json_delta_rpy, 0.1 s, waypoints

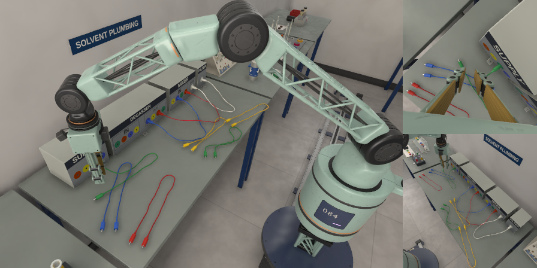R 597 -798 907, 0 0 -100, -74 -68 0, 30. Camera 959 -192 1651, -67 -37 -65, -52 85 5

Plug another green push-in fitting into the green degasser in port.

{"arm": {"position": {"x": 26.7, "y": 10.1, "z": -5.0}, "rotation": {"roll": -0.1, "pitch": -0.1, "yaw": 22.8}}}
